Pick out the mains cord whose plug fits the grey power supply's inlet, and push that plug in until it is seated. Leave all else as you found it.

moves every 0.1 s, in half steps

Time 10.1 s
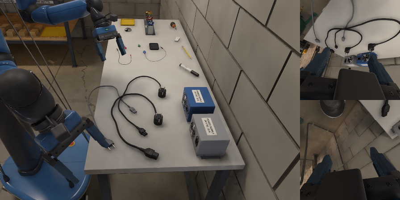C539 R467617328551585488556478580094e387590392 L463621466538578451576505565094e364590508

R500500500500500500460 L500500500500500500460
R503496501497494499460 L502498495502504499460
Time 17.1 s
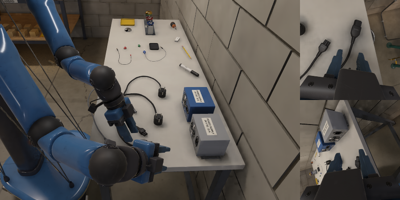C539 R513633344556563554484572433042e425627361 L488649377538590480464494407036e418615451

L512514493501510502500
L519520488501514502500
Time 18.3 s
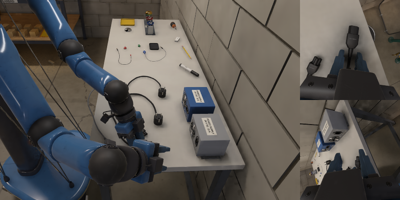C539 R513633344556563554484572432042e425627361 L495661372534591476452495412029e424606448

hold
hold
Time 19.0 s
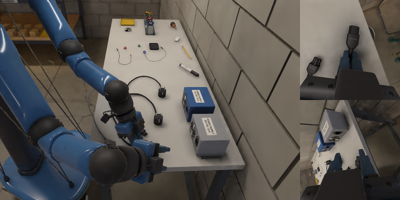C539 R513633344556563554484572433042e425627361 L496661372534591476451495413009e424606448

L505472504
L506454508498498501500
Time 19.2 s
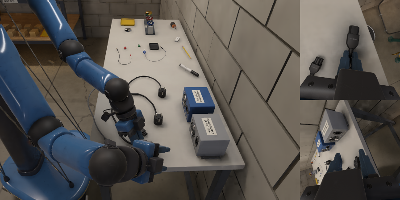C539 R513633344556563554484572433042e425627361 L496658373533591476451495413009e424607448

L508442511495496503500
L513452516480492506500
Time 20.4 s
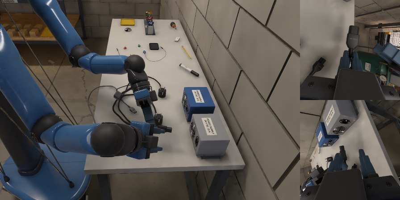C539 R511634364556563555488571431042e420635372 L506643382530565430488430430009e425623469

R491502561499496498500 L505494504488494504500
R492500545 L501496502494496501500
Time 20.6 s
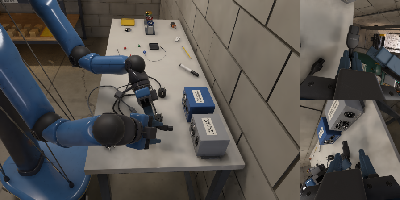C539 R510634371555563555489571430042e419637375 L506642383531562428490426433009e425624471

R495500530500498500500
R498500513
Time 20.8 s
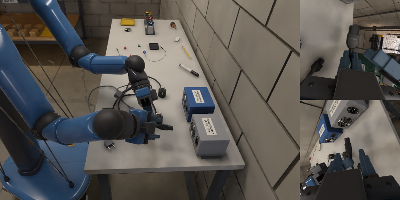C539 R509634374555563555490571430042e418638377 L506642383531561427491426434009e425625471

hold
R498500501
hold
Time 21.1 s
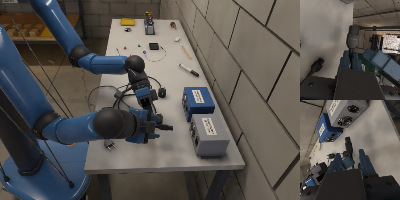C539 R509634375555563555490571430042e418638377 L506642383531561427491426434009e425625471

hold
hold
R510508511500498500500
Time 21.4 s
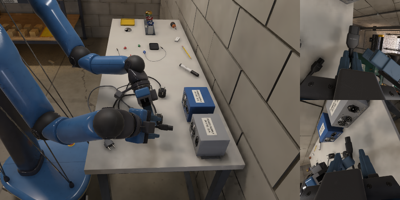C539 R509634375555563556490571430042e418638377 L506642383531561427491426434009e425625471

R517516520501496502500
R523524526501496502500
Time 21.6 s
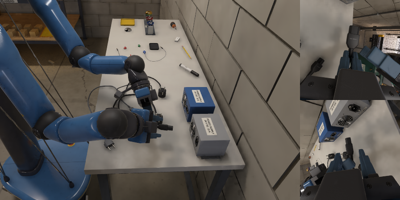C539 R511636377553563557491571430042e418638378 L506642383531561427491426434009e425625471

R525526530501498502500
R520524526
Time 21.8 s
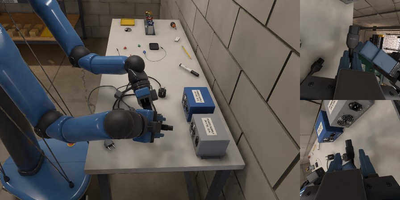C539 R514639380552563557491571430042e419638379 L506642383531561427491426434009e425625471

R514518518
R506508508
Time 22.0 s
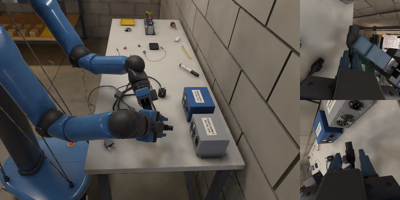C539 R516641383552563557491571430042e419638380 L506642383531561427491426434009e425625471

R501502502
hold
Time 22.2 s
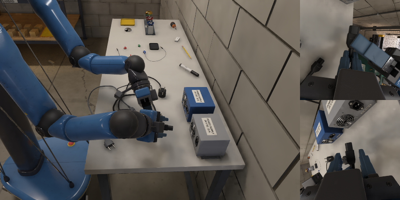C539 R516641383552563557491571430042e419638381 L506642383531561427491426434009e425625471

R500500500502498499460
R500498500502498499460
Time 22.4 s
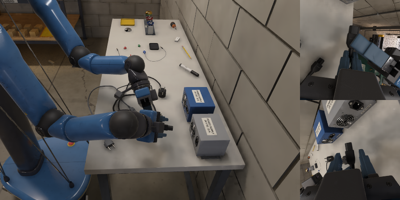C539 R516642383552563558491572431042e419638380 L506642383531561427491426434009e425625471

R500498500500500500460
R498498501498502501463
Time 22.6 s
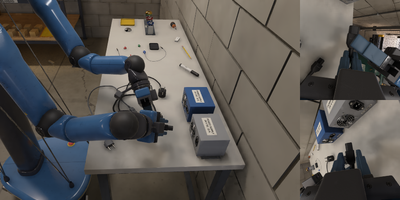C539 R516641383552562558491572431022e420638380 L506642383531561427491426434009e425625471

R498500501
hold
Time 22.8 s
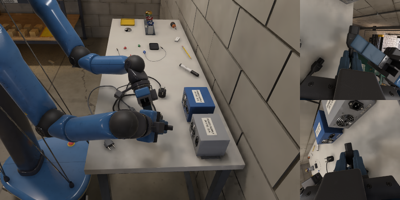C539 R516642383552563557491571430019e419638380 L506642383531561427491426434009e425625471

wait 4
L500500500500500500510
L500500500500500500507
hold
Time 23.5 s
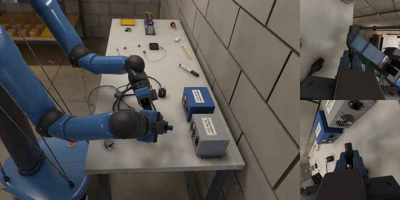C539 R516642383552563557491571430019e419638380 L506642383531561427491426434009e425625471

hold
hold
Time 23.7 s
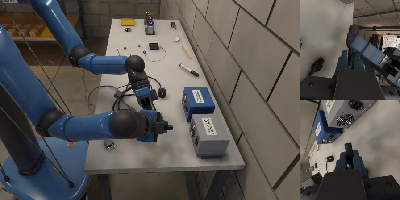C539 R516642383552563557491571430019e419638381 L506642383531561427491426434016e425625471

hold
L498494505
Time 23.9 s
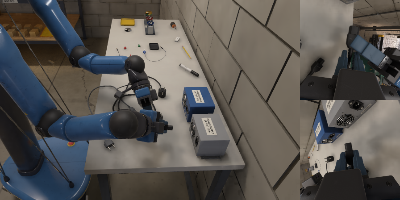C539 R516642383552563557491571430019e419638381 L506642383531561427491426434016e425625471

L494486514
R500498500 L488478529
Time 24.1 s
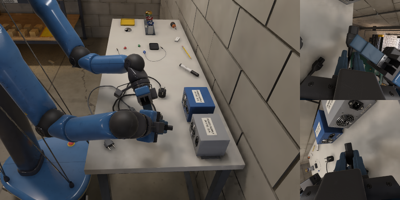C539 R516642383552563557491571430019e419638381 L506641384531561427491426434016e424625472

L481468542
R502500499497498499500 L478464557500500500534
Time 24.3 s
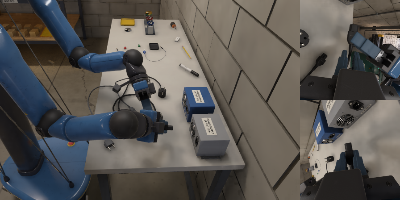C539 R516641383552563557491571430019e419638380 L504637389531561427491426434016e423628474

R504502498491498500500 L477468573
R507506496484496499500 L476474583
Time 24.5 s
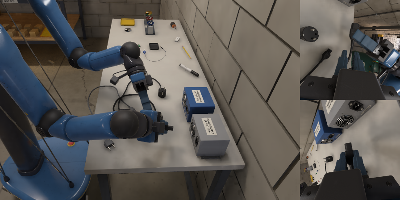C539 R516642382552565556491569428019e420638381 L501633397532561427491426434016e421631478

R512510493475494500500 L475476590
R516512492469494501500 L475478590
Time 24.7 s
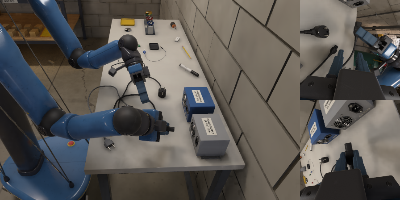C539 R518643382551569551493562422019e422637381 L498631407532561427491426434039e418634483

R518514491462492500500 L476480587
R519516490457492500500 L480482578
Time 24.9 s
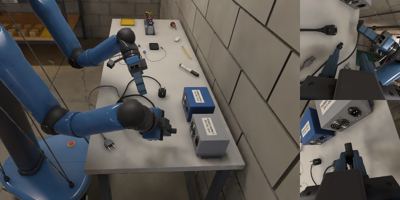C539 R520645381549576542496551414019e424636382 L496628416532561427491426434050e416636487

R521516489457492500500 L483486566
R521514489457490500500 L488490549
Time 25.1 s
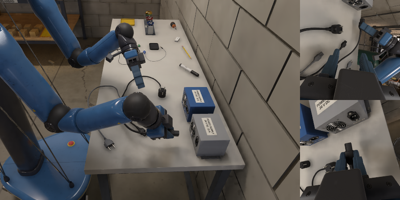C539 R522647380548582531499536407019e426635384 L494627424532561427491425434050e414638491

R520514487459490499500 L491492534
R519512488463492499500 L494496519
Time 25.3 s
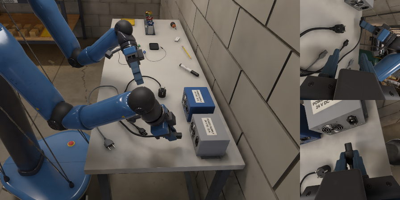C539 R524648378547586519503520402019e428634386 L493626428531561427491426434050e414638492

R515510490469494501500
R512506493475496500500
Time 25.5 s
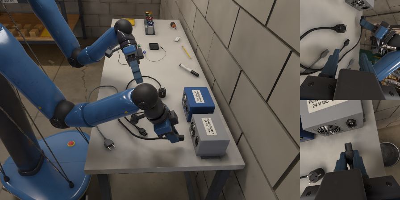C539 R526650377547588510505508400019e429634388 L492626429531561427491426434050e414638493

R509504495484498499500
R504502498491498500500
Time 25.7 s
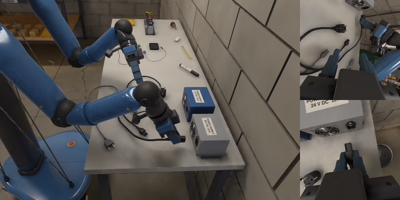C539 R527650377547588504506502400019e430634389 L492626429531561427491426434050e414638493

hold
hold
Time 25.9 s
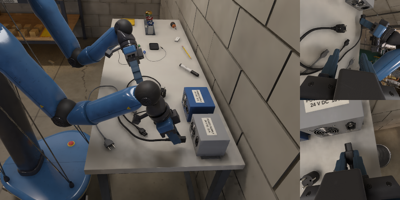C539 R527650377547588503507500400019e430634389 L492626429531561427491426434050e414638493

R511498494
R521498489498500501500
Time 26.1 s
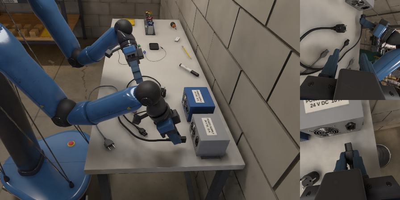C539 R528650376547588503507500400019e430633389 L492626429531561427491426434050e414638493

R525496487499500503500
R526496489
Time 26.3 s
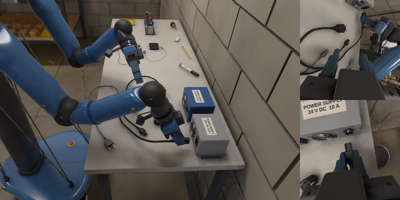C539 R531650375546589503507500400019e433631388 L492626429531561427491426434050e414638493

R521498493
R516498496
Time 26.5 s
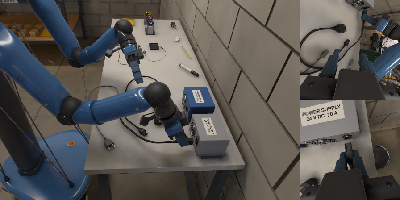C539 R534650374545589503507500400019e435630387 L492626429531561427491426434050e414638493

R515498499 L498498501
R516496501
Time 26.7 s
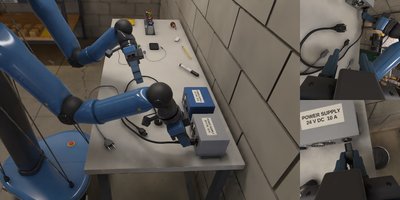C539 R536650374546589503507500400019e437629387 L492626429531561427491426434050e414638493

R514498501498500501500
R513500502
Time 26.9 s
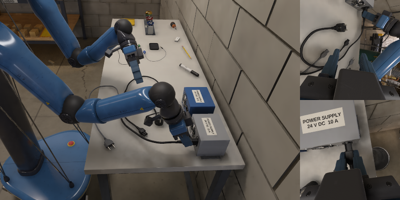C539 R537650374545589503507500400019e438628387 L492626429531561427491426434050e414638493

R510500502
hold
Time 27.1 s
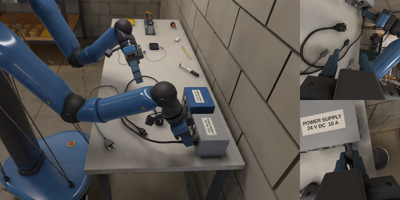C539 R538650374545589502507499400019e439627387 L492626429531561427491426434050e414638493

R504498500
hold
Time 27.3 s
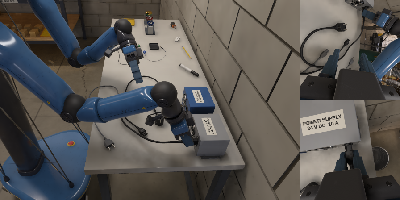C539 R538650374545589503507500400019e439627387 L492626429531561427491426434050e414638493

hold
R512500501501500497500
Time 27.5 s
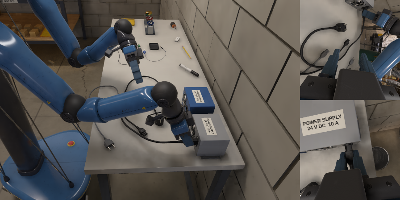C539 R538650374545590503507500400019e439627387 L492626429531561427491426434050e414638493

R519500501
R523500501500500496500
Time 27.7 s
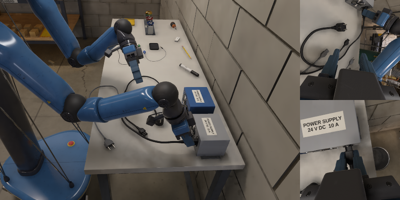C539 R539650374545589503507500400019e440626387 L492625429531561427491426434050e414638493

R526500502
R528500501
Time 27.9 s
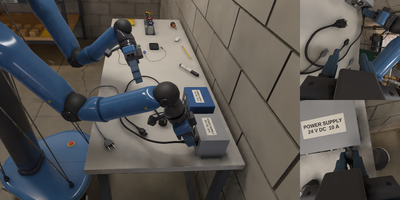C539 R540650374544590503507500400019e441625387 L492625429531561427491426434050e414638493

R532500501499500494500
hold
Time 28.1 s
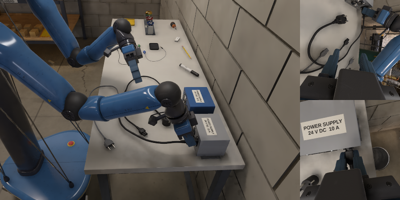C539 R540650374544590503507500400019e442624387 L491625429532561427490426434050e414638493

R526500502
R516500501
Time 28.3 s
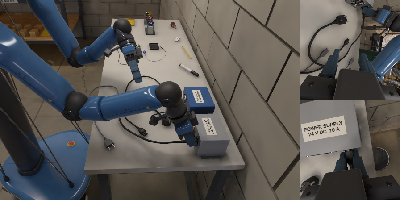C539 R541650374544590503507500400019e442624387 L491625429532561427491426434050e414638493

R507500501500500496500
R497498499
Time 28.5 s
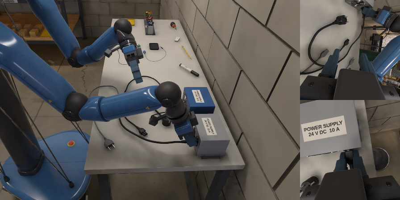C539 R541650374545589503507500400019e441625387 L492626429532561427491426434050e414638493

R491498500
R491498500500500500500
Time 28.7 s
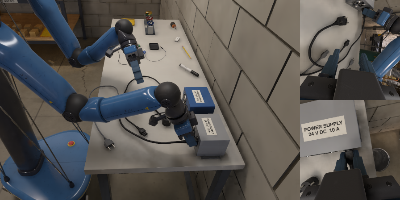C539 R541650374546589503506500400019e440626387 L493626429531561427491426434050e414638493

R491498500
hold
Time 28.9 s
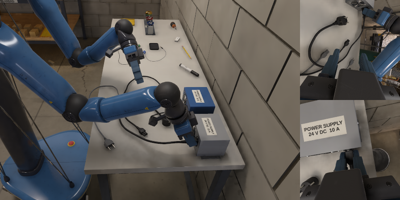C539 R541650374546589503506500400019e440626387 L493626429531561427491426434050e414638493

R488498499
R488498499
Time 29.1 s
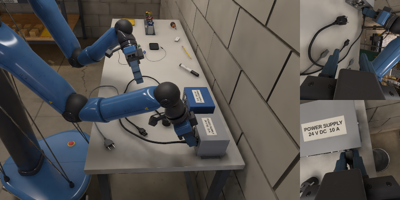C539 R541650374546589503506500400019e440626387 L493626429531561427491426434050e414638493

R488498499
R493498499
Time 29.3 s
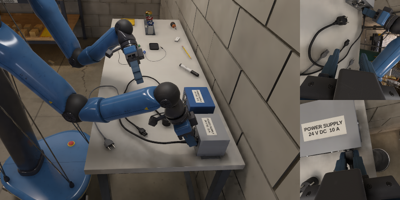C539 R541650374546589503506500400019e440626387 L493626429531561427491426434050e414638493

R497498499501500502521
R500498500 L498498501
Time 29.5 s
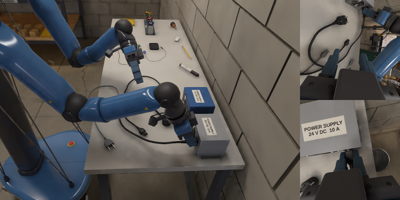C539 R541650374546589503507500400019e440626387 L492626429531561427491426434050e414638493

hold
hold
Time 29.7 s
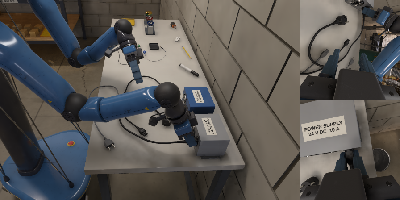C539 R541650374546589503507500400021e440625387 L492626429531561427491426434050e414638493

R498498501
hold
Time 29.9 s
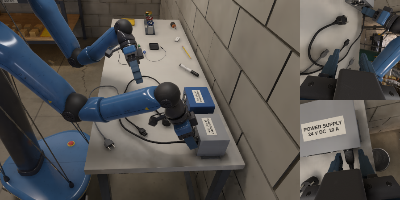C539 R541650374546589503506500400040e441625387 L492626429531561427491426434050e414638493

R498498501
R493488499
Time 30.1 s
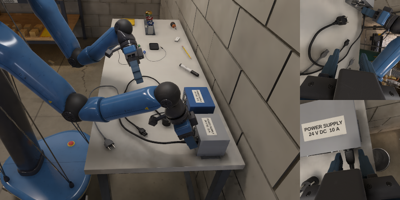C539 R541650374545589503507500400040e441625387 L492626429531561427491426434050e414638493

R487474498498500501530
R481460499
